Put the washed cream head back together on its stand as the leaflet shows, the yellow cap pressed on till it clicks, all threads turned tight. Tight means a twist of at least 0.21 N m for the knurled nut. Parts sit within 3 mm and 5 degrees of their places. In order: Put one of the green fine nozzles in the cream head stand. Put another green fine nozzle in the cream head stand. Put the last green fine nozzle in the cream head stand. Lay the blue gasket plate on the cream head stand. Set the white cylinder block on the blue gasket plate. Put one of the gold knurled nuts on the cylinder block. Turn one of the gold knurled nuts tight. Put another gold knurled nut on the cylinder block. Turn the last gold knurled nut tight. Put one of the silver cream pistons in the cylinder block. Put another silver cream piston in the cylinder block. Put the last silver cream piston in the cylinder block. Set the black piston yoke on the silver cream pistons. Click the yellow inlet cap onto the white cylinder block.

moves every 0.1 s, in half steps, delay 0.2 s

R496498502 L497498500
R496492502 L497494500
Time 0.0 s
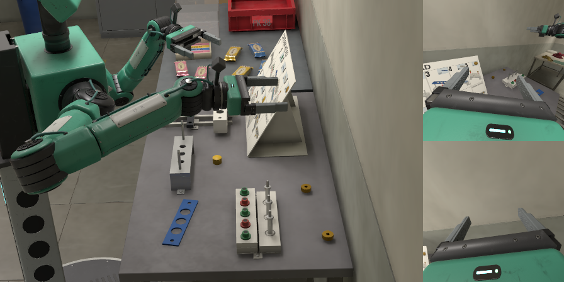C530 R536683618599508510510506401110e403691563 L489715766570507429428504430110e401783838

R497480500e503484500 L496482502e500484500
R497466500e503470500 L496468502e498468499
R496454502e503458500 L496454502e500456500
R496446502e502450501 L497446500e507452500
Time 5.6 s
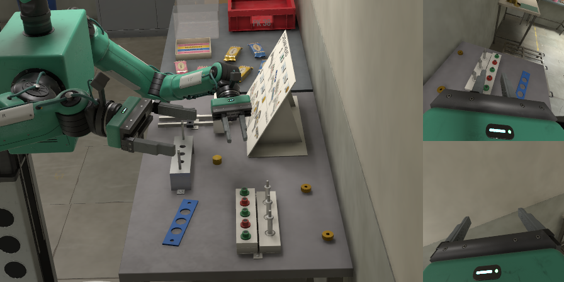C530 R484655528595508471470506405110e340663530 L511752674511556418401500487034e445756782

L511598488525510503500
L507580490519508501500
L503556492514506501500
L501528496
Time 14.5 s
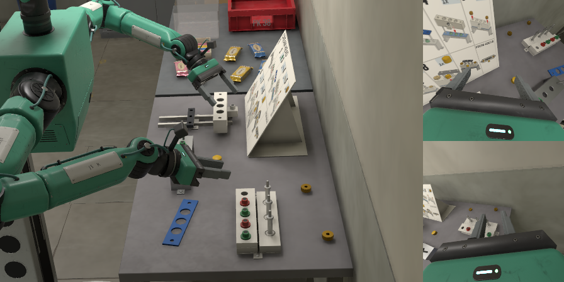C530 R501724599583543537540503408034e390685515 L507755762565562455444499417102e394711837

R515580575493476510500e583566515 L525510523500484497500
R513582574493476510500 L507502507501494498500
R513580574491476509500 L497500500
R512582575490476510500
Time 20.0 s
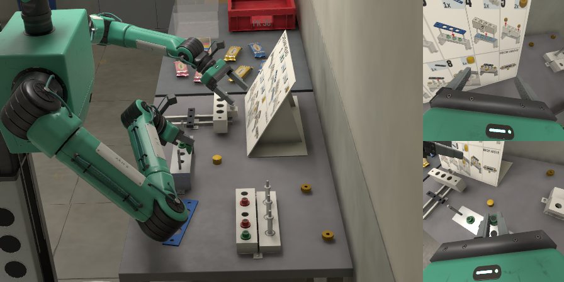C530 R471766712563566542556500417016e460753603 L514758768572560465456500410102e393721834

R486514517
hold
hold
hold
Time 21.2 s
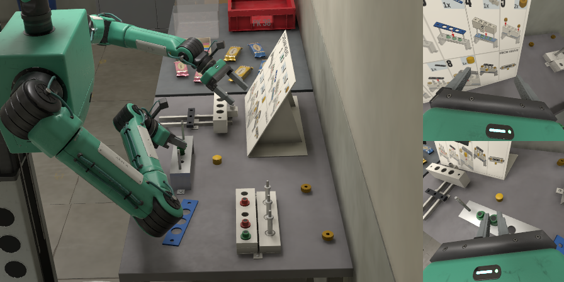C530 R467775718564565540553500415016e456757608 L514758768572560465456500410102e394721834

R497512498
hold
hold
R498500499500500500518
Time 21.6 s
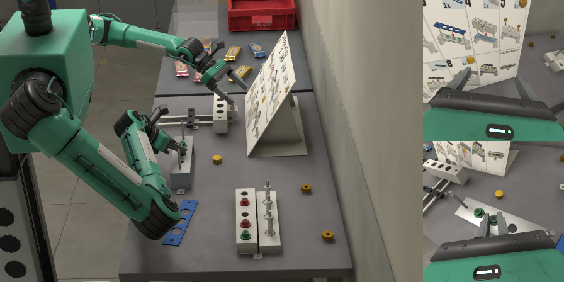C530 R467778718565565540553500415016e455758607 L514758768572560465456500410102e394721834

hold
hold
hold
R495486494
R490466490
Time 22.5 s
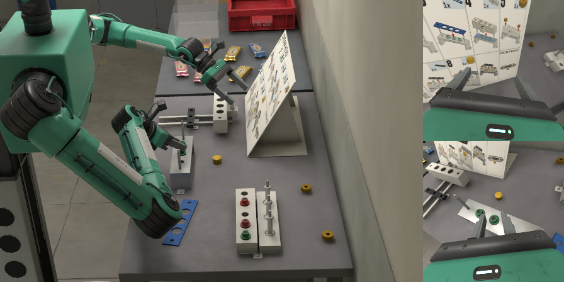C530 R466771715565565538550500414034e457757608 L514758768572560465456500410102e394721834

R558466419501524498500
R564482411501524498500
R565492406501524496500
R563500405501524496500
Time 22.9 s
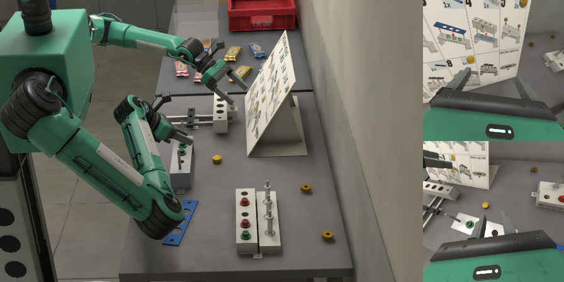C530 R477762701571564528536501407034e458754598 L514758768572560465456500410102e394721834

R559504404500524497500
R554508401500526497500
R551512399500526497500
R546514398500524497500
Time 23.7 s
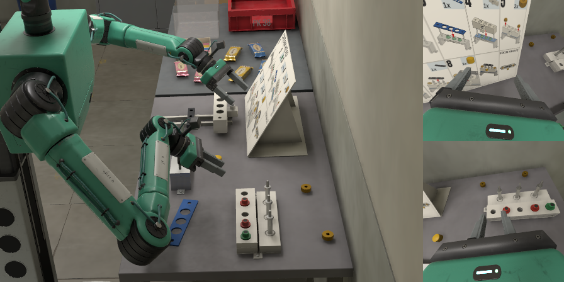C530 R500766660579561501501500400034e449747566 L514758768572560465456500410102e393721834

R522520390500526497500
R521522392500526497500
R519526395500524497500
R516532406498520499500
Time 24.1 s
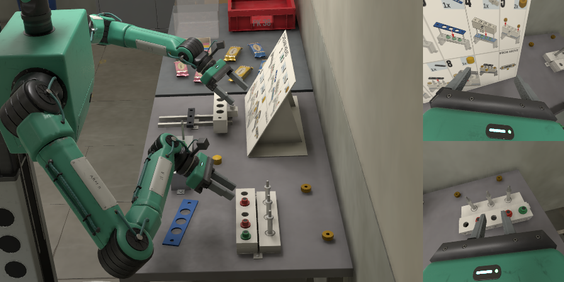C530 R506770636580559486483500401034e440743552 L514758768572560465456500410102e393721834

R516536430498516499500
R516542460498510499500
R514542483
R512534494
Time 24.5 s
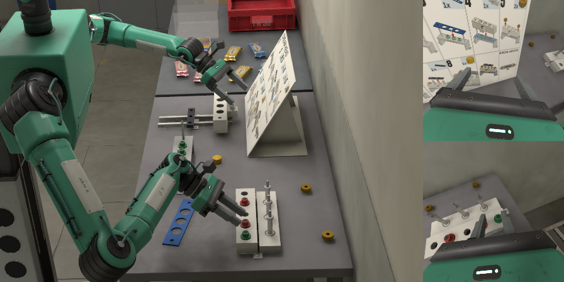C530 R510777619578558475470500405034e434741546 L514758768572560465456500410102e393721834

R507522497
R501508498
hold
hold
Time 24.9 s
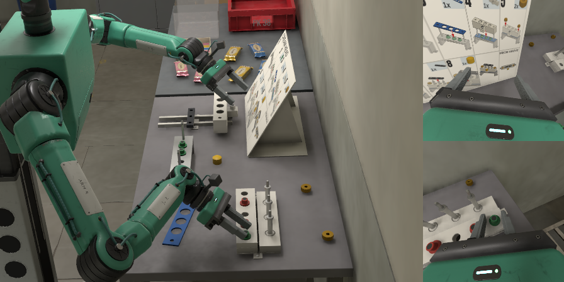C530 R512784618577558474469499405034e433742547 L514758768572560465456500410102e393721834

R498498499503500500466
hold
R498498499500500500500
hold
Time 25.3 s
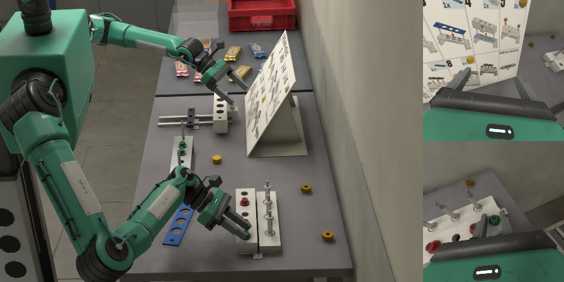C530 R512784618578558475469500405017e433742547 L514758768572560465456500410102e393721834

R497488500
R497468500
R498452503500496500500
R499448509500490500500
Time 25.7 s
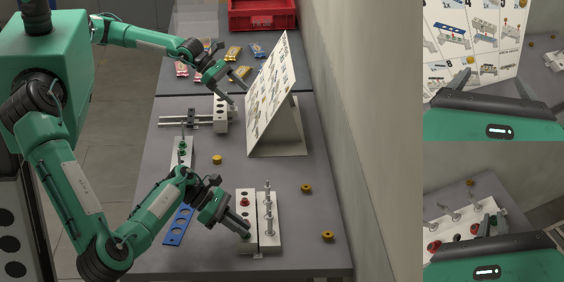C530 R512781618577558475469500405016e433741547 L514758768572560465456500410102e393721834

R498448530500478500500
R493452561501466498500
R489458588501456498500
R483466606500448500500
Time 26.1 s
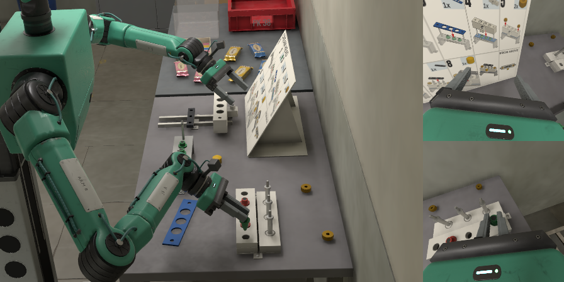C530 R512771625580558487484500401016e436737545 L514758768572560465456500410102e393721834

R477472614500444500500
R470478617502444501500
R463482616502444501500
R458484613501444498500
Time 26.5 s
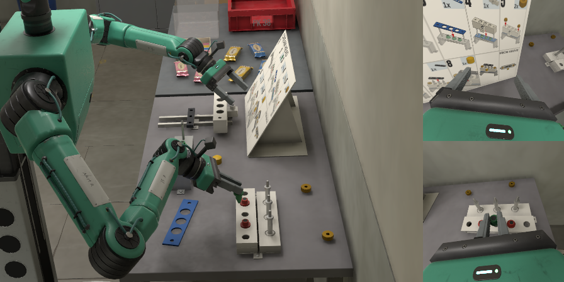C530 R508765649579558519523500403016e442736548 L514758768572560465456500410102e393721834

R449488611501444498500
R441490606502444501500
R434490603502444501500
R427492598500444500500
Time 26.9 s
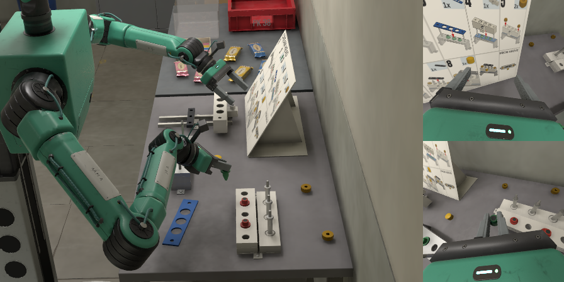C530 R498762672565558549559501420016e449734554 L514758768572560465456500410102e393721834

R422496594500444500500
R417500591502442501500
R415508584500444503500
R415516577499446502500e547478548
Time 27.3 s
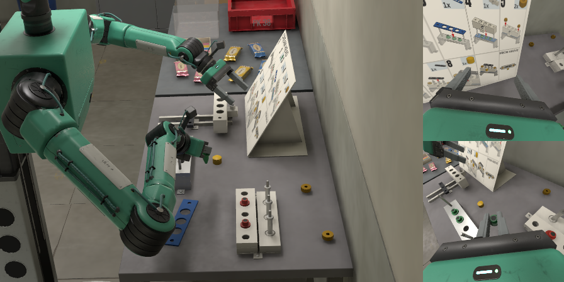C530 R482761693540558571587501450016e459730561 L514758768572560465456500410102e393721834

R427526561500452500500e540480544
R450532538502464501500
R473528517502478501500
hold
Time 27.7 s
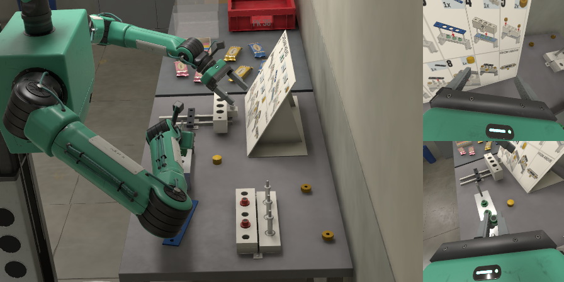C530 R467766706514558580598501481016e467726570 L514758768572560465456500410102e393721834

hold
hold
R498500499
hold
hold
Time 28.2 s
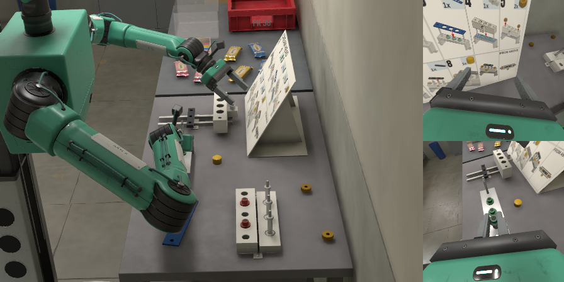C530 R466768707511557581599502485016e468725571 L514758768572560465456500410102e393721834

R497500498
hold
hold
R498498499
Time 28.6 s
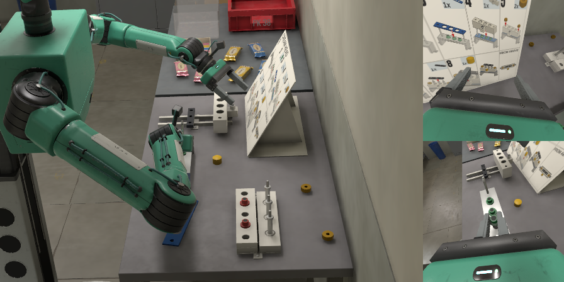C530 R466768707511557581599502485016e468725571 L514758768572560465456500410102e393721834

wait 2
R498504499
R497508498498498499500
R497514498
R498520499500500500500
R497528498
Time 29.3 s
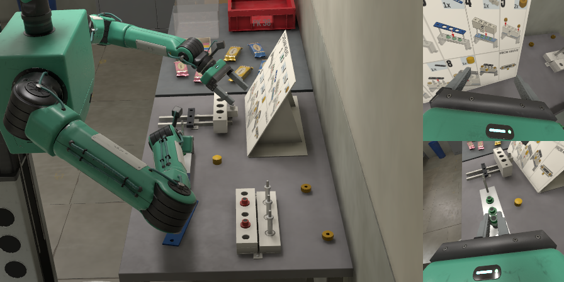C530 R466770707511558581599501486016e468725571 L514758768572560465456500410102e393721834

R497530498
R497528498
R498522499
R497510498
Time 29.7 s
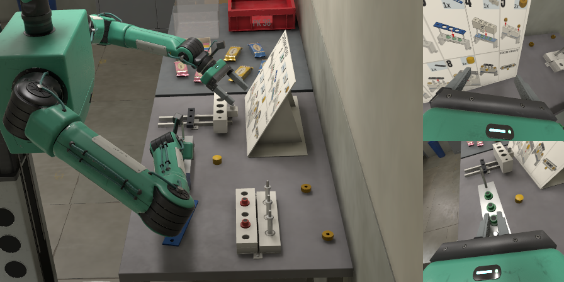C530 R466777707511558581599501486016e466729571 L514758768572560465456500410102e393721834

hold
hold
R498502499500500500540
R498502499500500500540
R498502499500500500540
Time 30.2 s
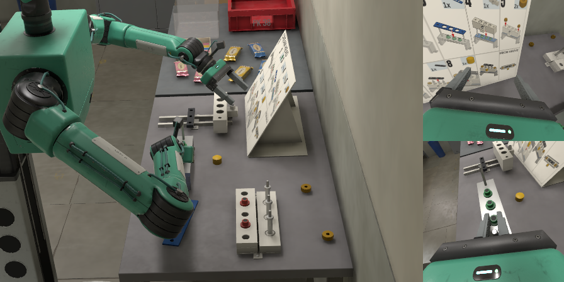C530 R466778707511558581599501486016e466729571 L514758768572560465456500410102e393721834

R498498499500500500526
hold
hold
R497488493
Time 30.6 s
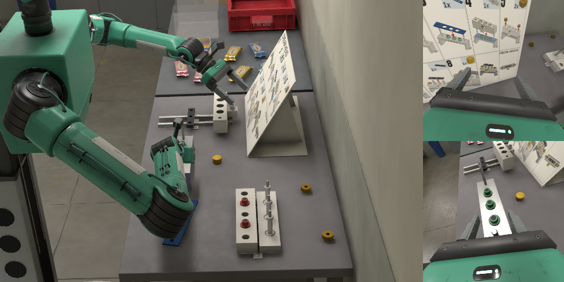C530 R466778707510558581599501486066e466729572 L514758768572560465456500410102e393721834

R496470485
R495464472493502500500
R496470458482502502500e514448483
R498486434469504505500
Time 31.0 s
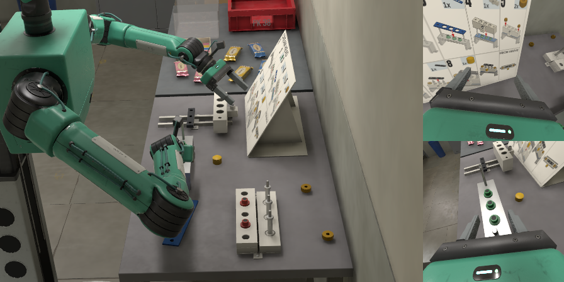C530 R466774705511558581599501486066e467725569 L514758768572560465456500410102e393721834

R500502411458504507500
R502514395453506508500
R502524388449506510500
R500530387447506511500e509430487
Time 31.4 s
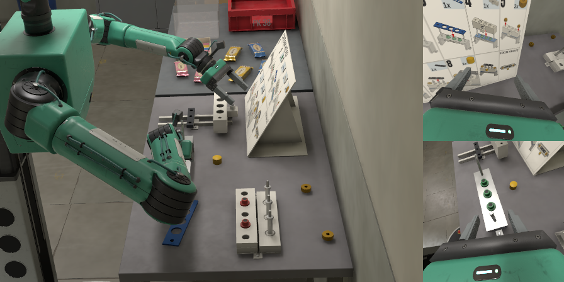C530 R466773690510576564599501483066e470709564 L514758768572560465456500410102e393721834

R501532385446504510500e506446492
R499536388447504511500e506460499
R499540391447506511500e510466507
R500544411454506509500
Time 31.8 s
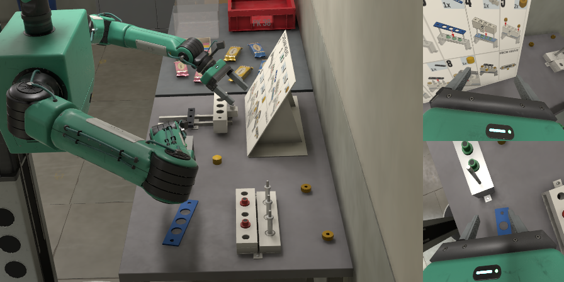C530 R467779667506595531598501479066e471697562 L514758768572560465456500410102e393721834

R499540440465504507500
R499532467478502506500
R498514486
R498504496497500500500
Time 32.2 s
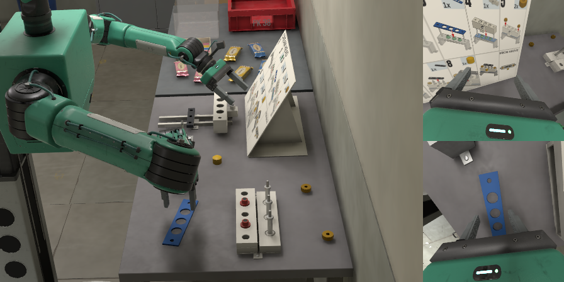C530 R467787651500600502597500475066e473695565 L514758768572560465456500410102e393721834

hold
hold
R497518498
R497536498
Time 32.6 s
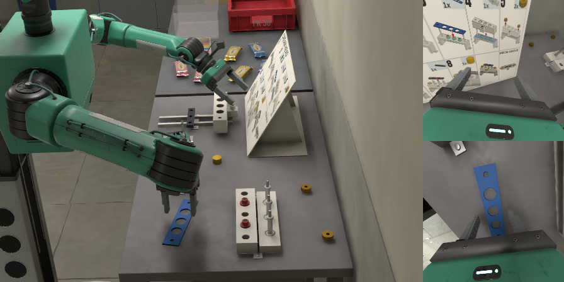C530 R467789650499600500597501475066e474695566 L514758768572560465456500410102e393721834

R497538498
R500526500
R498514499
hold
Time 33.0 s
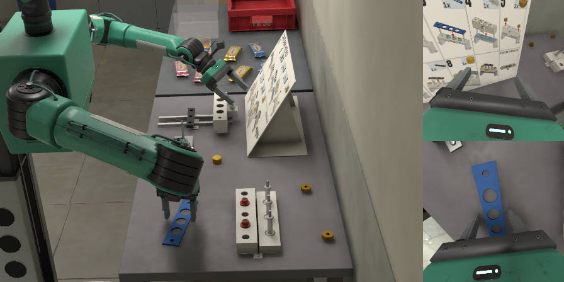C530 R467795650499600500597501475066e474700567 L514758768572560465456500410102e393721834

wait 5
R498498499
hold
hold
R498498499500500500460
R498498499500500500460
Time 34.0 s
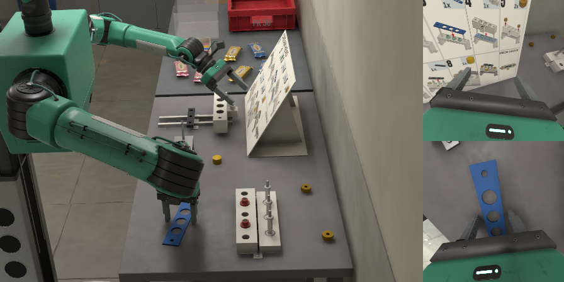C530 R467796650499600500597501475066e474700567 L514758768572560465456500410102e393721834

R500498497500500500460
R500498497500500500490
R498484499501498498490
R499460502501498498490
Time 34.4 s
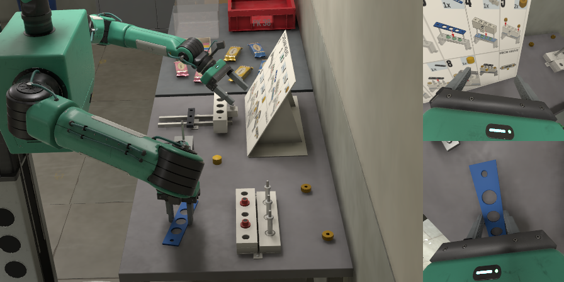C530 R467796650499600500597501475045e474700567 L514758768572560465456500410102e393721834

R503434512500496500500
R510414527500494500500
R517410544500492500500
R524416559500492500500
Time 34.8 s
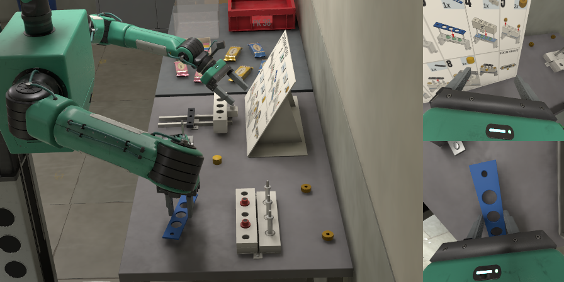C530 R467789651500600500597500477045e474695567 L514758768572560465456500410102e393721834

R528428574499492502500
R526438583500494500500
R523448591500494500500e531472584
R515456595501492498500
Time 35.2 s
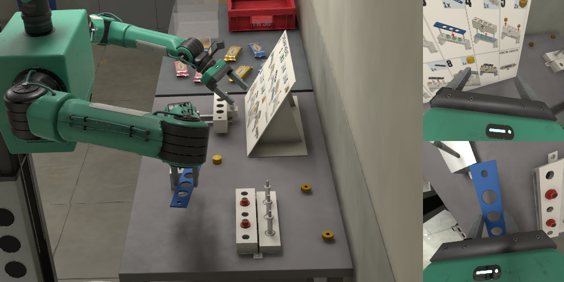C530 R473770666499600499599501483045e481684580 L514758768572560465456500410102e393721834

R505462600501492498500
R494468601501492498500
R482472603500492500500
R471478602500492500500e509494607
